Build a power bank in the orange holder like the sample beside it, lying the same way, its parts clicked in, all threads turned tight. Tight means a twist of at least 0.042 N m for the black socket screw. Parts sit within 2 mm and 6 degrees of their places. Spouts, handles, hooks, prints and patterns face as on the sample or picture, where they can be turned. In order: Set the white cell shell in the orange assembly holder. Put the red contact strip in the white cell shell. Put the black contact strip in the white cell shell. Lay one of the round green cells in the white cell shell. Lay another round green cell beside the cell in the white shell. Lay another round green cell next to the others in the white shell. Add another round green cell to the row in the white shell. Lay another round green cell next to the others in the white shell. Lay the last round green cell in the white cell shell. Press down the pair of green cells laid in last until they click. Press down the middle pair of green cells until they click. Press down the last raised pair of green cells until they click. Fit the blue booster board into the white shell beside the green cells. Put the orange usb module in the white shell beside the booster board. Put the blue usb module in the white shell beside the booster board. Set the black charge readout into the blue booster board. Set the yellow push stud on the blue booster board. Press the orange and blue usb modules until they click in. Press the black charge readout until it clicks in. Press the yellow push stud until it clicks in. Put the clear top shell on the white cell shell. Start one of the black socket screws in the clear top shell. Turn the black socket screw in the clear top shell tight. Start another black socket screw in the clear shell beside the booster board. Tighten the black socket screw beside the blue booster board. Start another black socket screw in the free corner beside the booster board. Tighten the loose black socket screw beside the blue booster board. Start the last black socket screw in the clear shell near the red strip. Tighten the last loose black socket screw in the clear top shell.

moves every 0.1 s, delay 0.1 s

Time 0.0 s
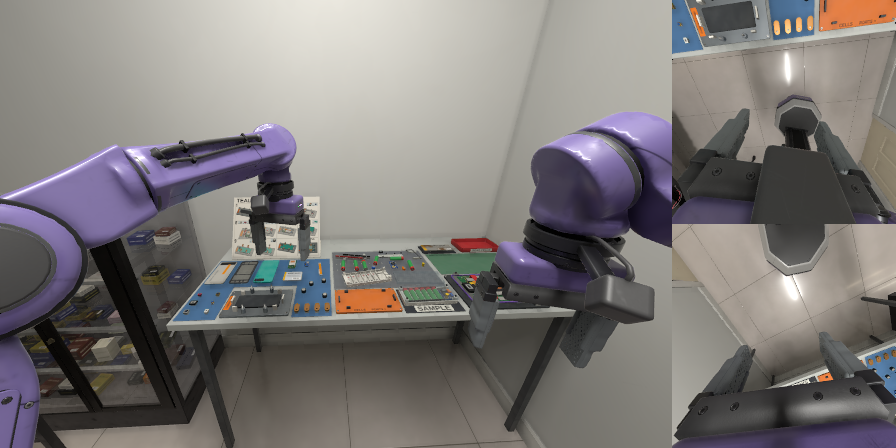C521 R559562301500600500403500524094e611537242 L471562358500600500597500476094e438522282 E514522

hold
R501500500e496493494 L495500496
R503500502e490483483 L487500490
R505499502501501501500e489481480 L476500482
R505498502e493487485 L467499475
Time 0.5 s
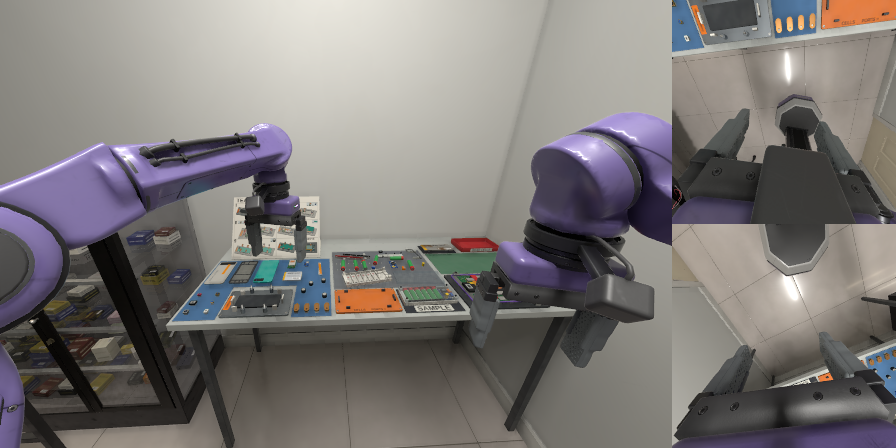C522 R560562301500600500403500524094e608533237 L467562355500600500597500476094e434520278 E514522

L462499471e464493471
R502500501500501500500 L465500473e451504481
L477500483e460509493
R500500501
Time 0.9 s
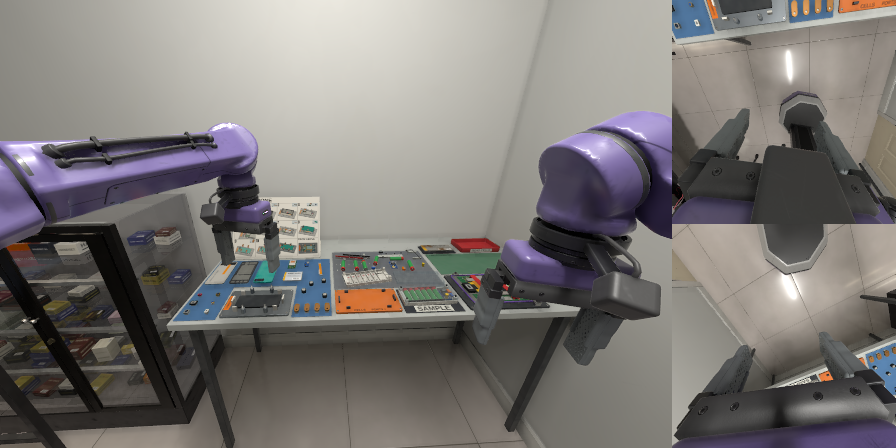C521 R561562302499600501403499526094e608532236 L455562346500600500597500476094e419520271 E514522

hold
hold
hold
hold
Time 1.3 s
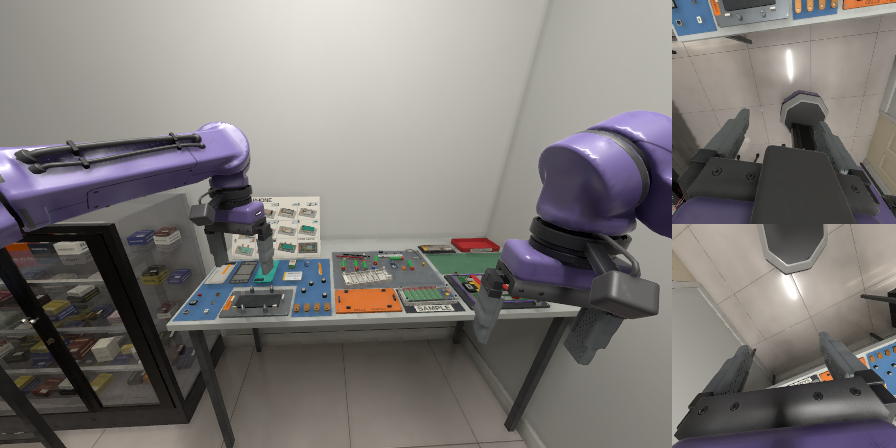C521 R561562302499600501403499526094e607531236 L454562346500600500597500476094e418521271 E514522

hold
hold
R500500500 L500500500
hold
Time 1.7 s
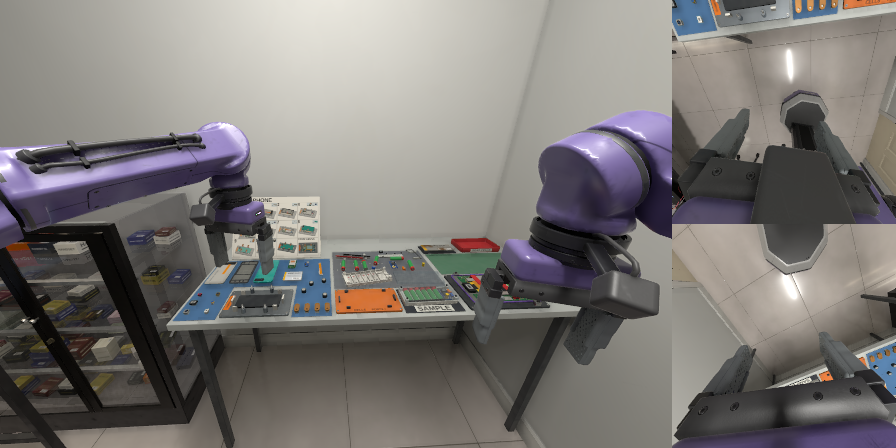C521 R561562302499600501403499526094e608531236 L454562346500600500597500476094e418521271 E514522

L499500500
hold
hold
hold
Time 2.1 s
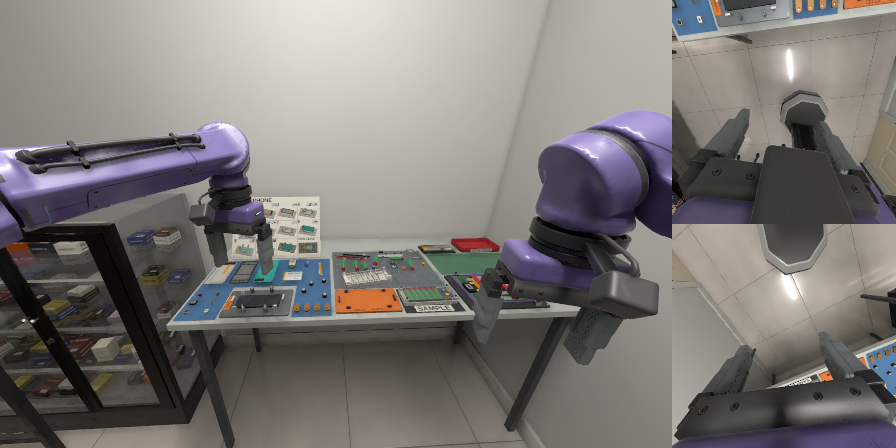C521 R561562302499600501403499526094e608531236 L454562346500600500597500476094e418521271 E514522

R500497499e500497500 L500497500e499497500
R500490499e500490500 L500490500e499490500
R500481500e500482500 L500481500e500482500
R500473500e499476500 L500473499e502476500
R500469500e498473500 L500469499e502474500
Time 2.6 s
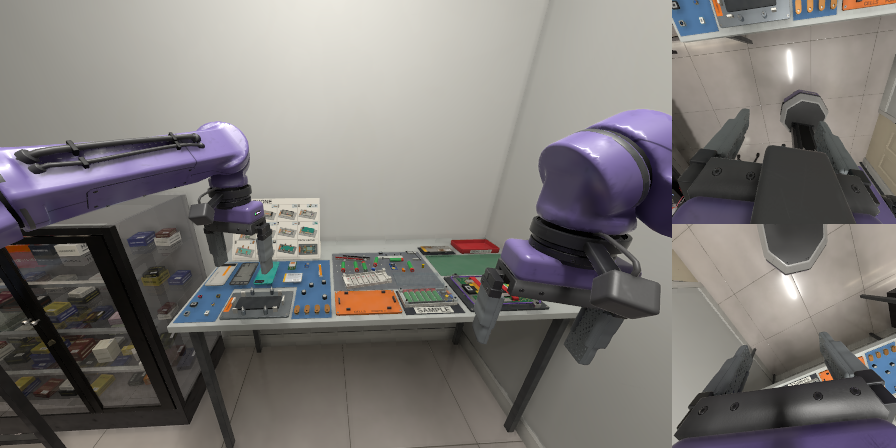C521 R561561302499600501403499526094e607530236 L454562346500600500597500476094e418520271 E514522

R500471499e499473499 L500471500e501474500
R500474500e500474499 L500474500e501474500
R500475500e500475500 L500475500e501475500
R500478500e501476500 L500478500e499476500
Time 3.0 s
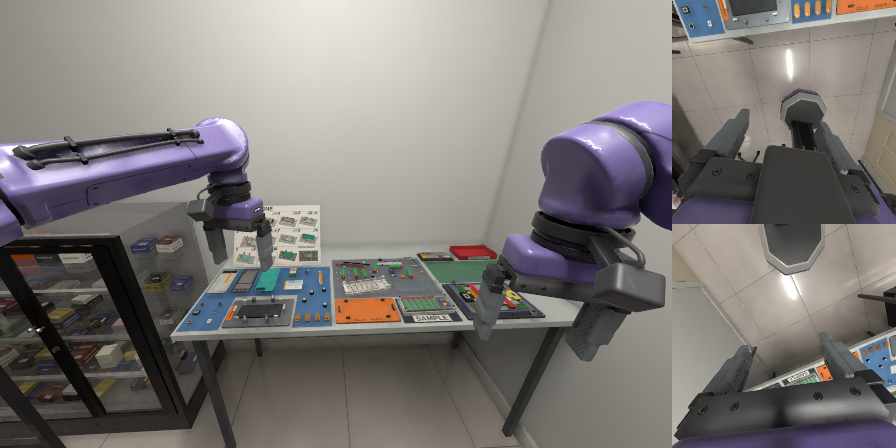C521 R561560302499600501403499526094e607530236 L454560346500600500597500476094e419519271 E514522

R500484500e503480500 L500484500e497479501
hold
hold
hold
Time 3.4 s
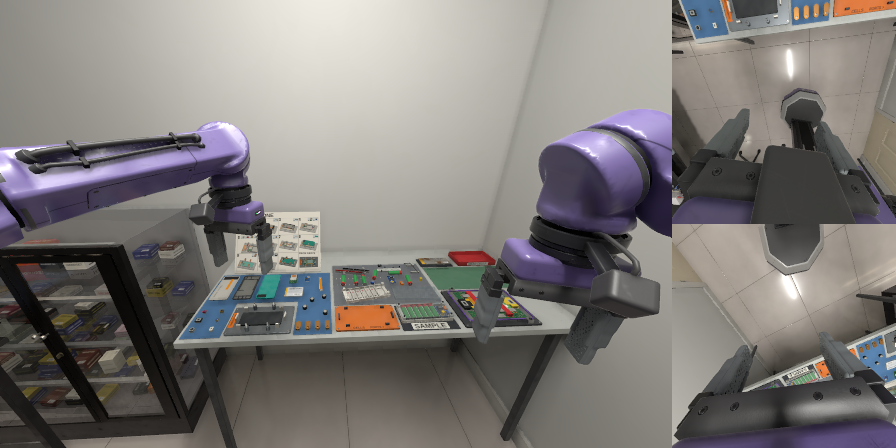C521 R561562302499600501403499526094e608532236 L454562346500600500597500476094e418521272 E514522

hold
hold
hold
B502500499
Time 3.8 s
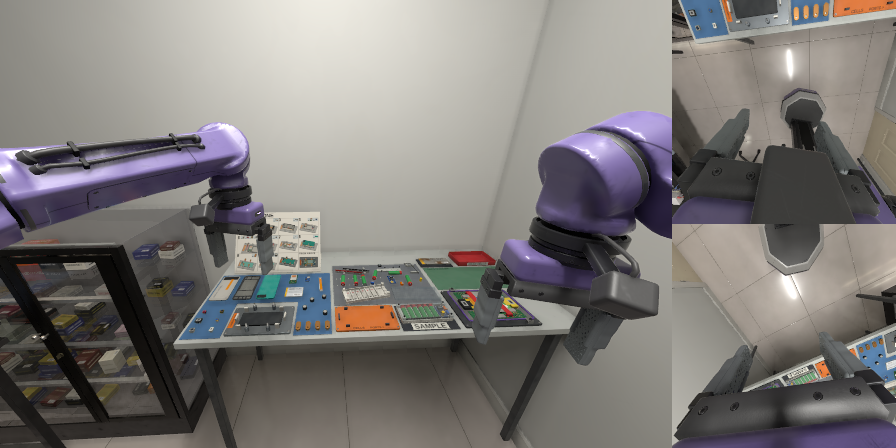C521 R561562302499600501403499526094e608531236 L454562346500600500597500476094e418521271 E514522

B511500494
B524500487
B537499479
L503503506 B548499473
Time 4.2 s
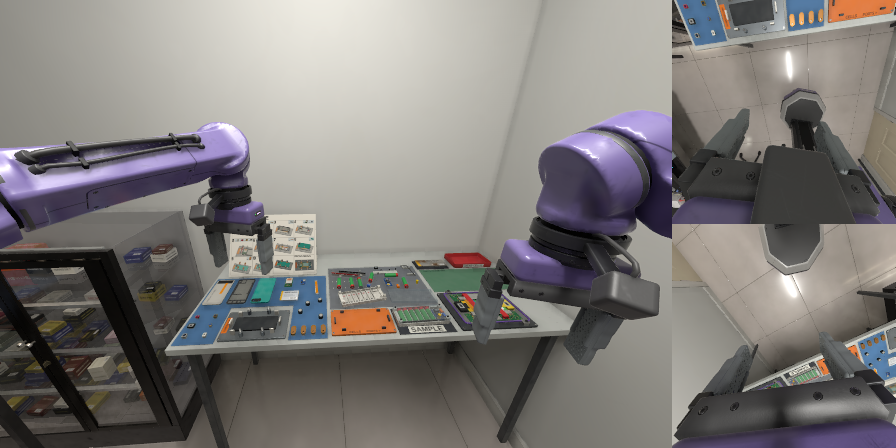C521 R561562302499600501403499526094e608532237 L454562346500600501597500476094e419521273 E514522

R503502504 L503502505 B556498468
B562498466
B565498464
B565498465
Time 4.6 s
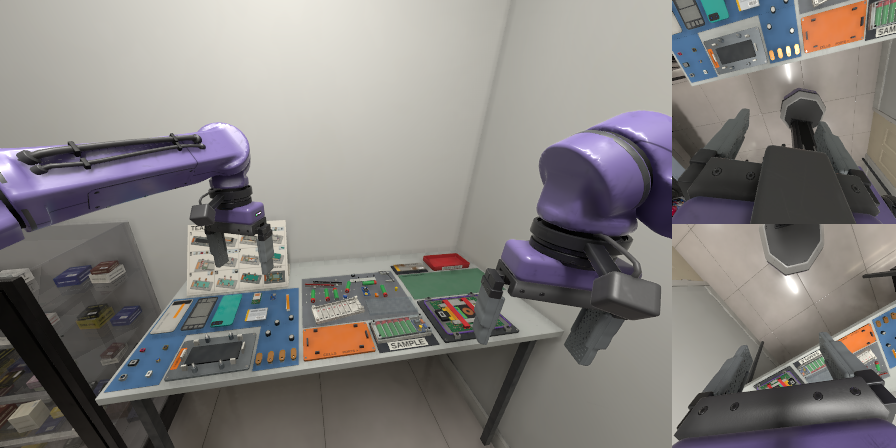C521 R561562302499600501403499526094e608532236 L454562346500600500597500476094e418521272 E514522

B562498465
B556498469
B548499475
B537499481
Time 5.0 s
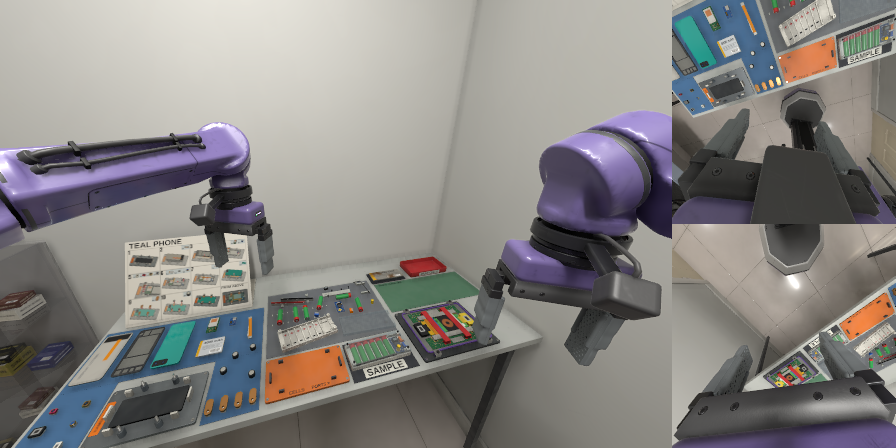C522 R561562301499600500403499526094e607531235 L454562346500600500597500476094e418521270 E514522

B524499487
R497498497 L498498496 B511500494
B508500506
B515500519
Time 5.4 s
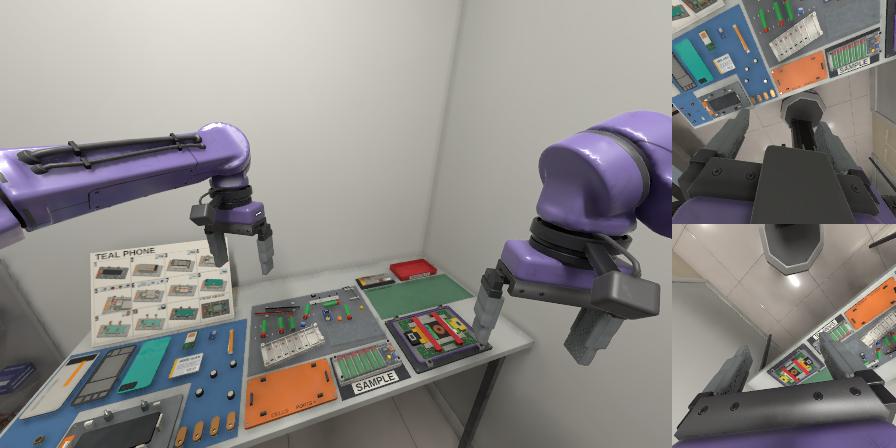C521 R560562302499600500403499526094e607531236 L454562346500600500597500476094e418521272 E514522

R499500500 B529501533
L499503506 B542501547
R501503509 B552502557
R499502506 B559503566
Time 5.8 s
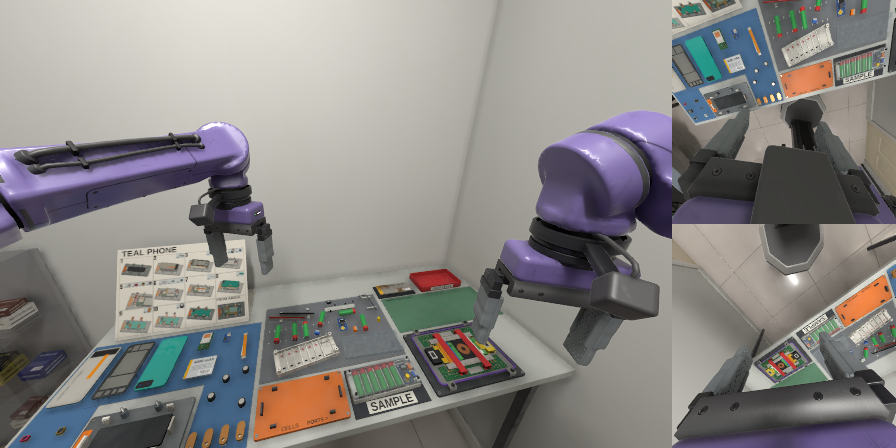C521 R560562302499600501403499526094e607531236 L454562346500600500597500476094e417521271 E514522

R498500501500499500500 B564504572
R497499499 L497500498 B566504573
B565504572
B561504568
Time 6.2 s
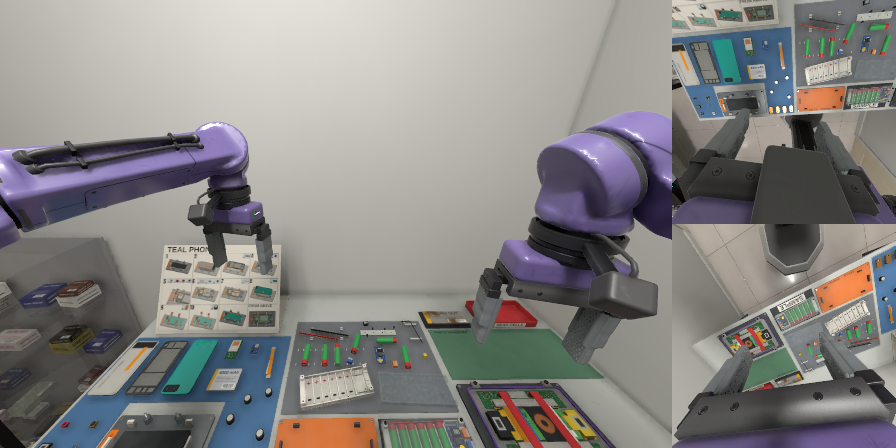C521 R560562302499600501403499525094e607531236 L454562346500600500597500476094e417521271 E514522

B555504561
L499499498 B546503550
B535502537
B522501523
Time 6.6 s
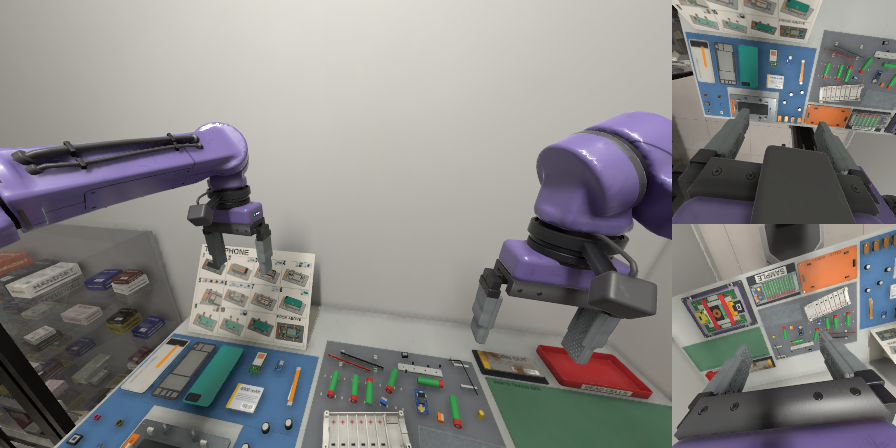C522 R560562302499600500403499525094e608531235 L454562346500600500597500476094e418521270 E514522

R501498495 L502498496 B509501510
R502498495501501500500
hold
hold
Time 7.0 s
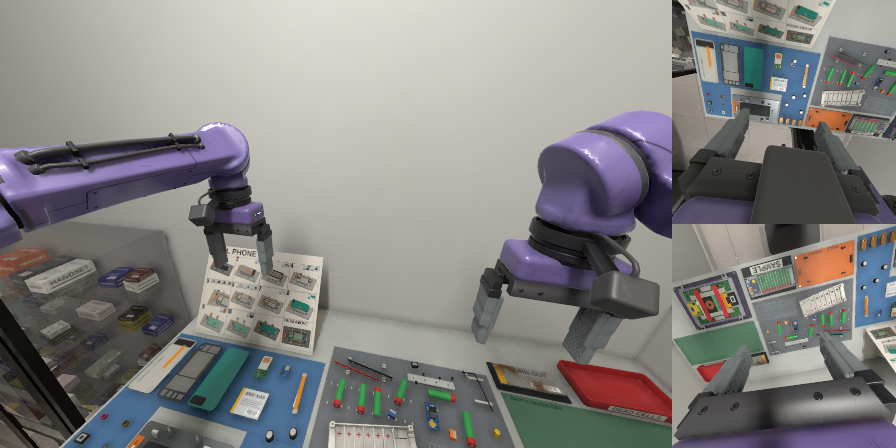C521 R561562302499600501403499525094e608532236 L454562346500600500597500476094e418521272 E514522

hold
L500501503
hold
R500500498
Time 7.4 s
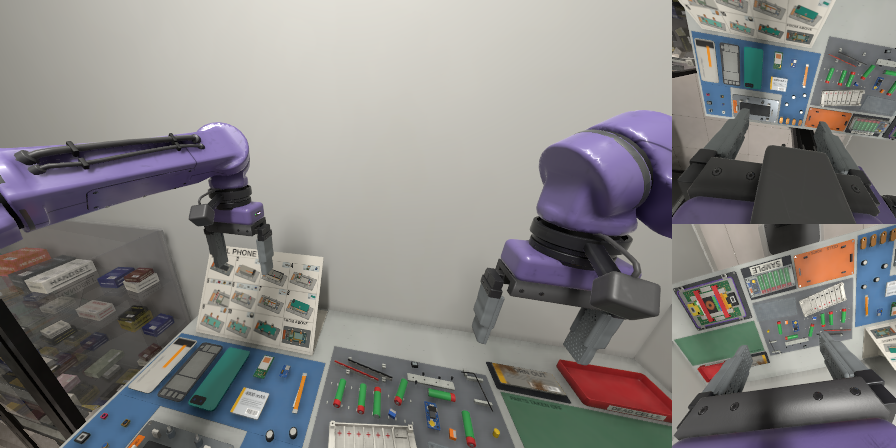C522 R561562302499600501403499526094e608531235 L454562346500600500597500476094e418521271 E514522

hold
hold
hold
B500500500 E500502
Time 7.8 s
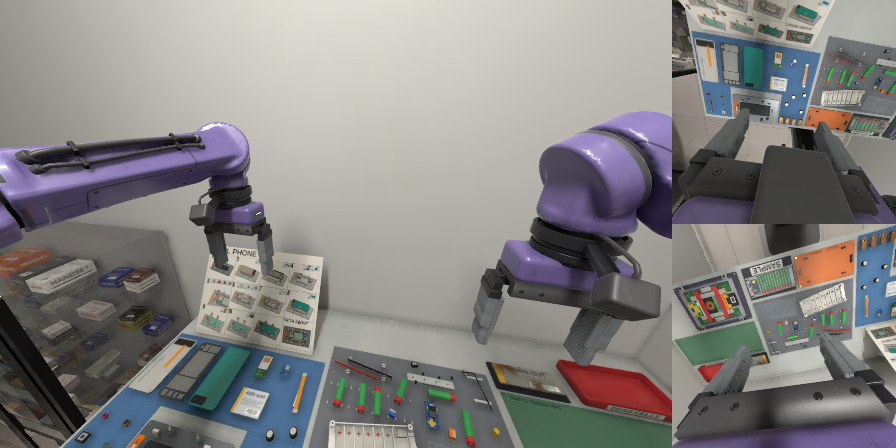C521 R561562302499600501403499526094e608532236 L454562346500600500597500476094e418521271 E514522

E496519
E490548
E483582
E479606
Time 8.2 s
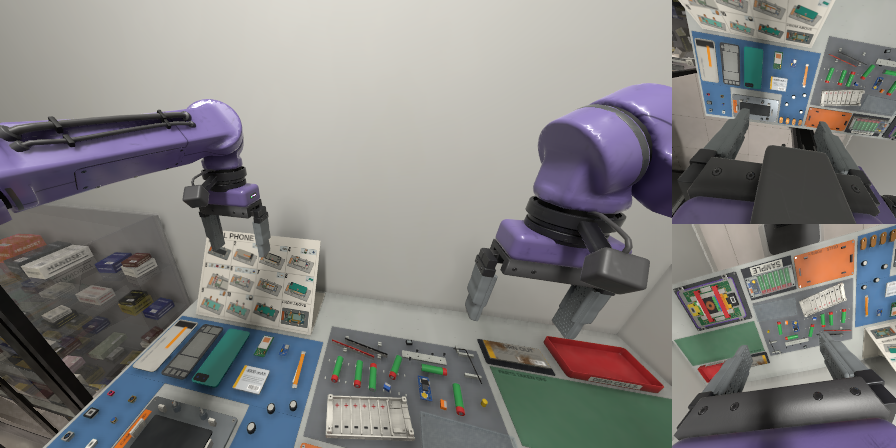C530 R558558304499600501403499523094e607528240 L450558345500600500598500479094e417517270 E512531

E478613
E481599
E487567
hold
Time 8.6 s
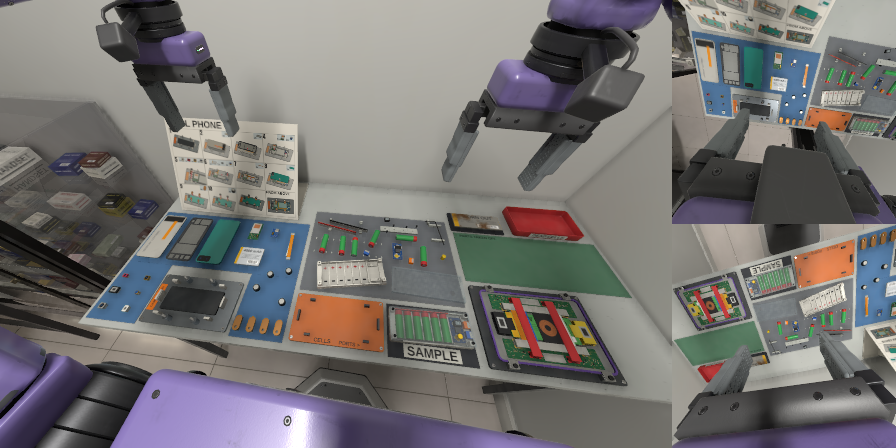C555 R552549313499600501401499515094e606519253 L441549345500600500599500487094e413508267 E508555

hold
hold
hold
hold
hold
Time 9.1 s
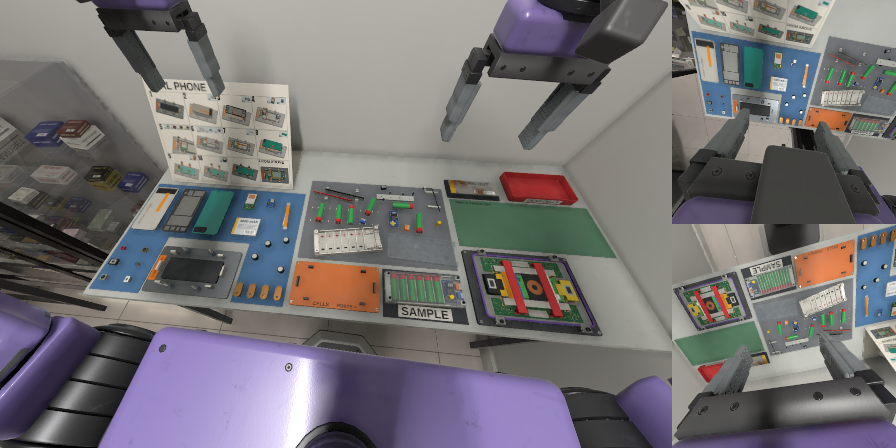C558 R551549314499600501401499514094e606518255 L440549346500600500599500488094e413507267 E507558

R497504500500502500496 L497500496e490504500
R493511501500506500500 L492500492e478510500
R486522503500511500500 L484500485e461521499
R479532504500517500500 L476500478e451531498
R471544506499523500500 L471500473e447538497
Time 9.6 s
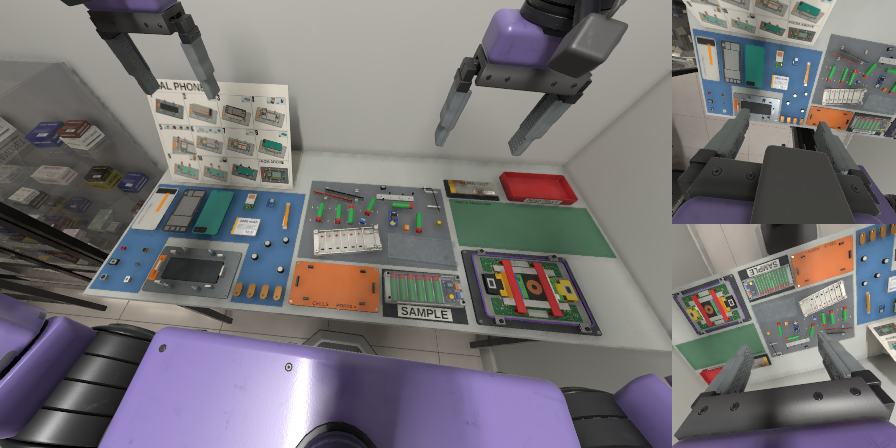C558 R548554315499600501403499523090e605520258 L437549342500600500599500488094e401514267 E507558

R465554508499528500500 L470500472e452539497
R461561509500532500500 L476500477e465532497
R460564509500533501500 L483500484e478523498
R460565509500534501500 L492500492e490512499
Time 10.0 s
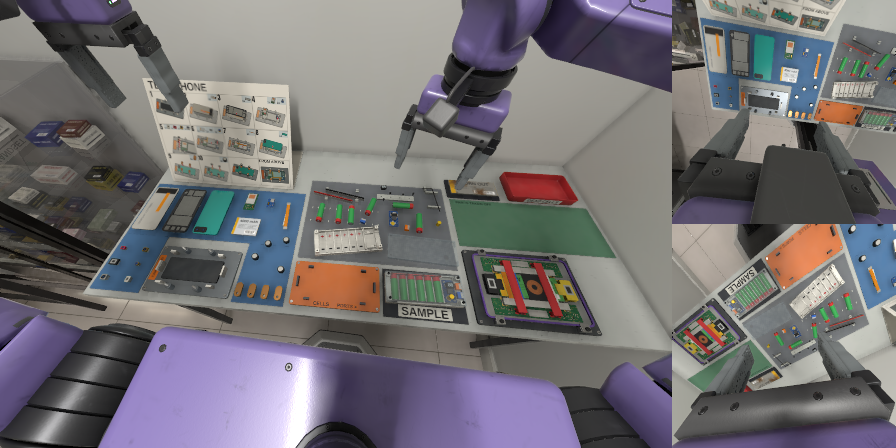C558 R536573318500600500417500555090e602524269 L427549333500600501599500488094e387526266 E507558

R460565508500534501500
R460565509500534500500 L500500499
R460565509500534500500
R460563509501533501500
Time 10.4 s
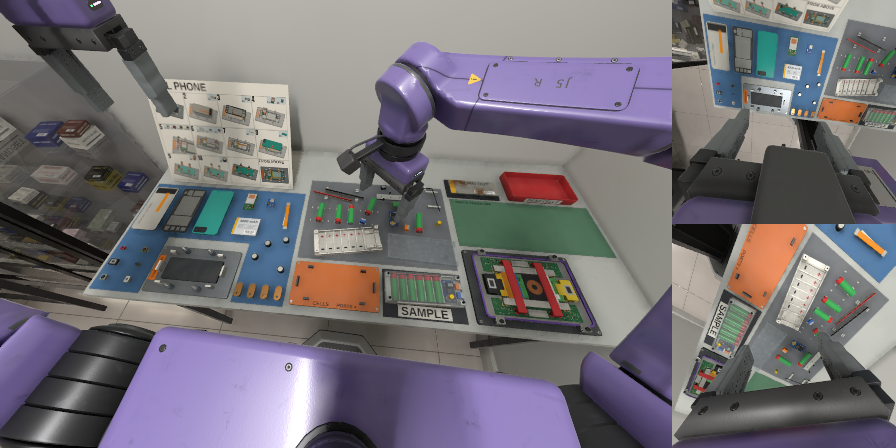C558 R523594321500600500443500582090e594528279 L426548332500600500599500488094e386527265 E507558

R462560508501531501500
R468553507501526501500
R475547506500521500500
R484540504501514500500
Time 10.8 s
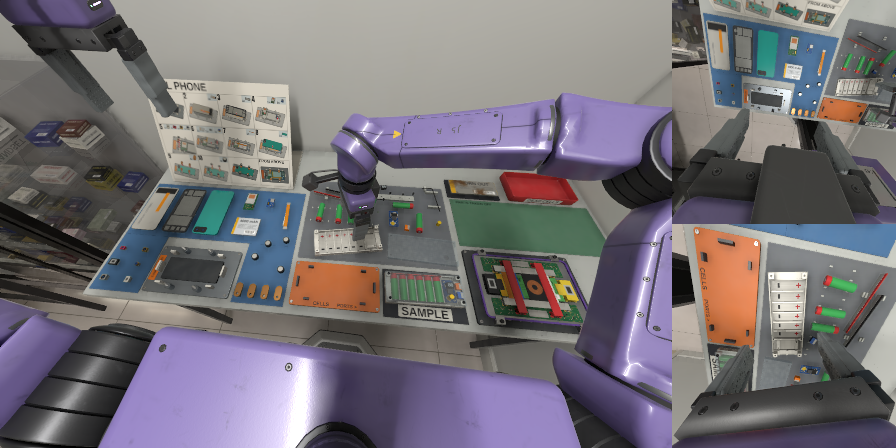C558 R509616323500600499478501598090e583537291 L426549332500600500599500488094e386527265 E507558

R491534502501508500500
R496524501501504501500
R499515501
hold
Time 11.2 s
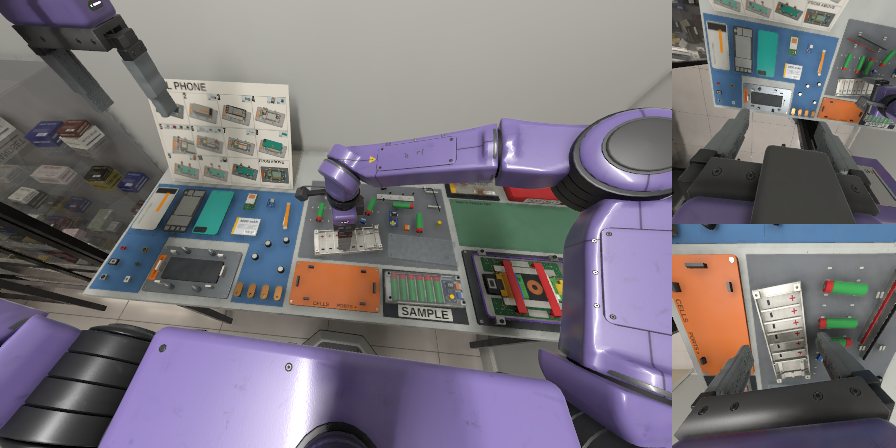C558 R504629325500600500492500600090e577544296 L426549332500600500599500488094e386527265 E507558

hold
R500500500
R500500500
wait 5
R501500500 L501500500
hold
hold
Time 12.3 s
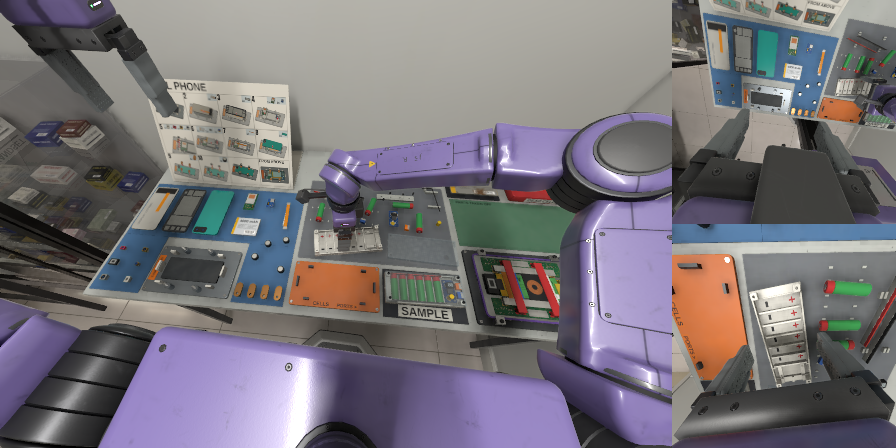C558 R505630325500600500492500600090e577544296 L426549332500600500599500488094e386527266 E507558

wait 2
R501503500
R501508500
R502514500
R502518500
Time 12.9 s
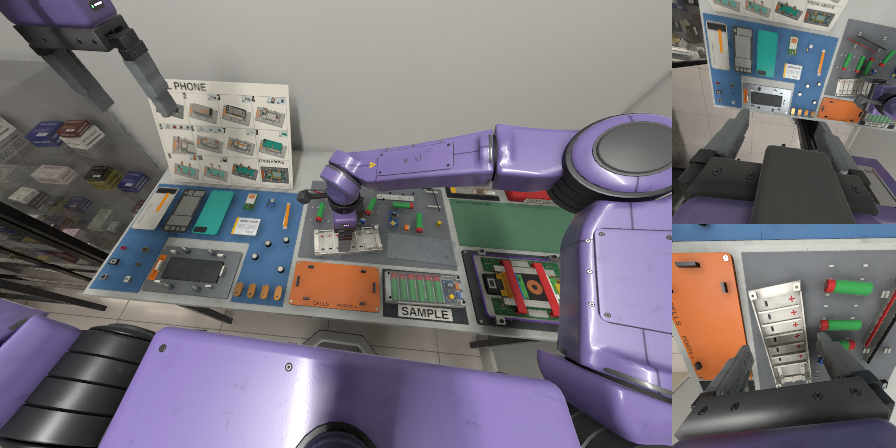C558 R505632325500600500492500600090e577545296 L426549332500600500599500488094e386527266 E507558

R502517500
R501515500
R501515500
R500515500
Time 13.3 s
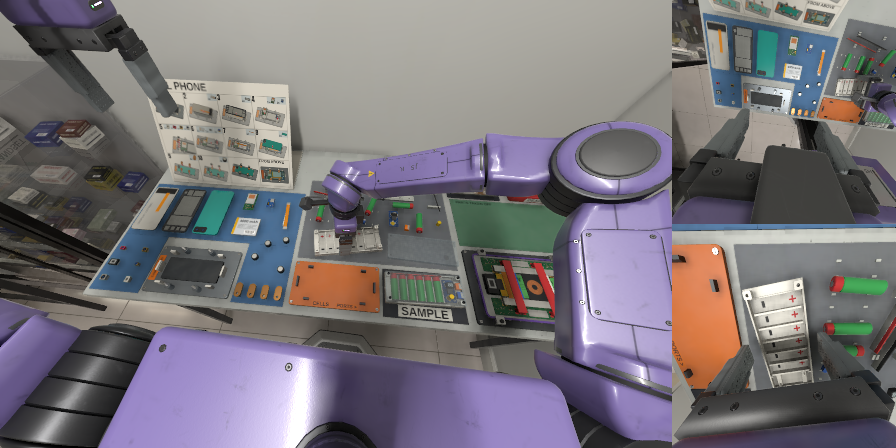C558 R506638325500600500492500600090e577549298 L426549332500600500599500488094e386527265 E507558

R500513500
R500509500
R500505500
hold
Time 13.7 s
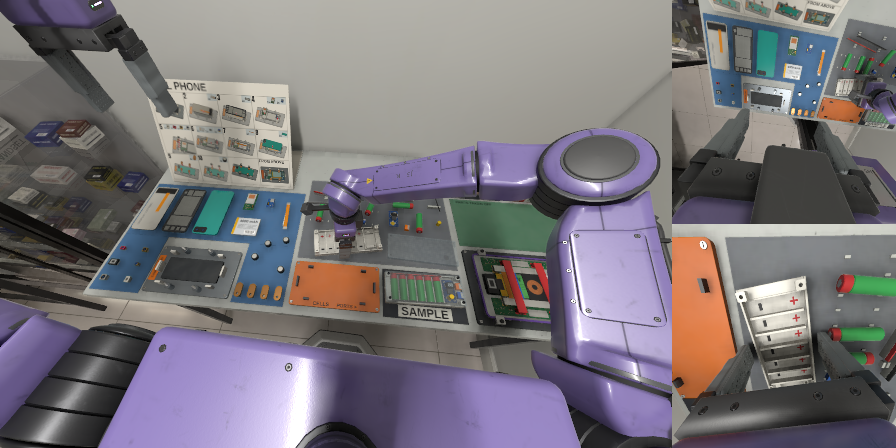C558 R506642325500600500492500600090e576550298 L426549332500600500599500488094e386527265 E507558

hold
hold
R501500500500500500480
hold
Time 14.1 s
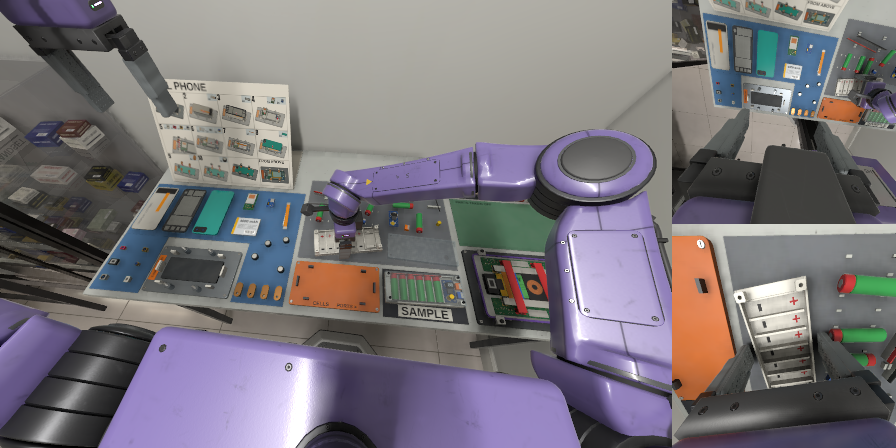C558 R506643325500600500492500600088e576551298 L426549332500600500599500488094e386527266 E507558

hold
R500500500
R500500500500500500494
hold
R500497500
R500493500
R500485499
R500476498
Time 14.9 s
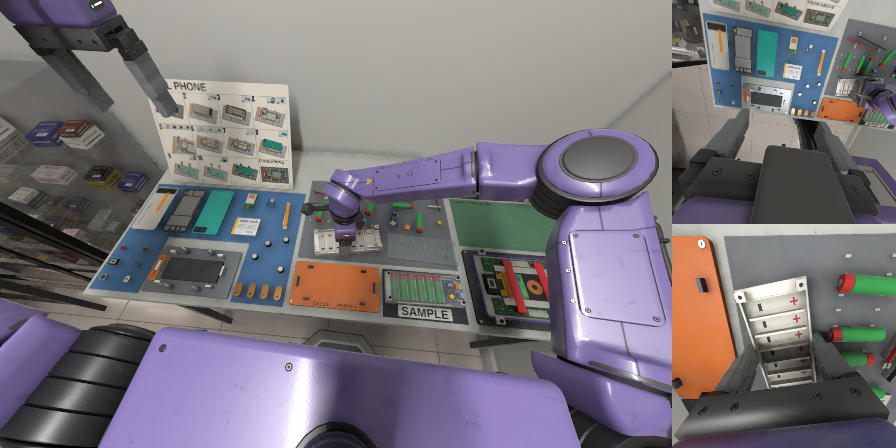C558 R506641325500600500492500600075e577550298 L426549332500600500599500488094e386527265 E507558

R498474491500501500500
R494478478500503500500
R489487461500506499500e497483494
R485493445500509500500
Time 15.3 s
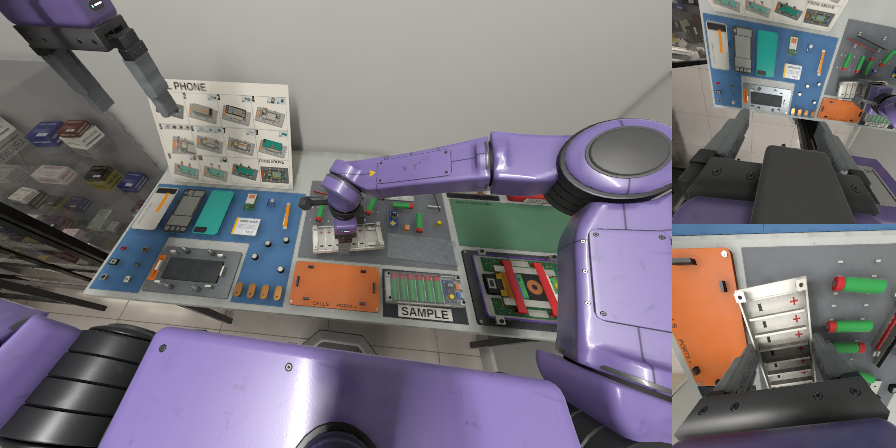C558 R504633320500600500494500600075e578544296 L426549332500600500599500488094e386527265 E507558

R483499437499510500500
R484504439499509500500 L500499499
R488509453499507500500
R493513471
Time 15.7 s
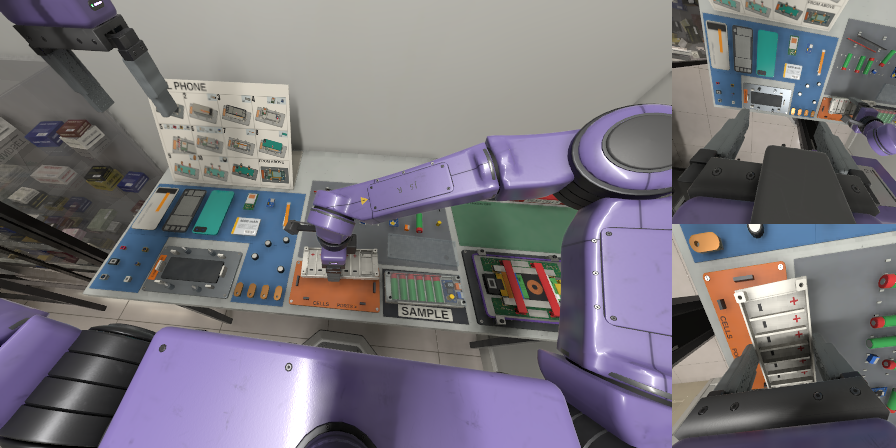C558 R499633299500600500506500600075e573542296 L426548332500600500599500488094e386527266 E507558

R496513486500503500500
R499511495500501500500
R500507499
hold
